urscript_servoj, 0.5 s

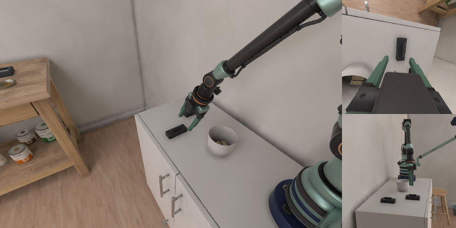R joints -15 19 122 17 -75, 429 115 96, 36 10 -93, 93 -1 36, 60. Camera 53 415 518, 66 -41 -63, -52 -85 0
servoj([-0.2612, 0.3361, 2.1206, 0.3032, -1.3132])
rq_move(64)

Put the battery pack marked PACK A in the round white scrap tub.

servoj([-0.2551, 0.4839, 1.9747, 0.3680, -1.3191])
rq_move(89)
